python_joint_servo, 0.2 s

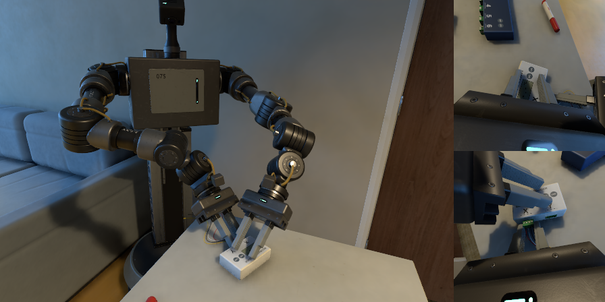R joints 76 13 -93 81 -37 -41 -66, 695 1 19, 69 28 -67, 38 -93 -1, 19. L joints 77 2 -73 31 -50 10 -131, 761 -7 45, 34 -65 -68, -89 -46 0, 34. Torso joints 659. Camera 1176 -238 428, -87 38 -33, 39 92 3
right.servo_j([1.326, 0.229, -1.630, 1.407, -0.639, -0.710, -1.158])
right.gripper.move(0.019)
left.servo_j([1.338, 0.041, -1.269, 0.533, -0.871, 0.170, -2.283])
left.gripper.move(0.034)
torso.move(0.659)

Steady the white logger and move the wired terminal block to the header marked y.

right.servo_j([1.324, 0.223, -1.624, 1.401, -0.660, -0.727, -1.140])
right.gripper.move(0.000)
left.servo_j([1.342, -0.015, -1.330, 0.412, -0.870, 0.223, -2.305])
torso.move(0.658)
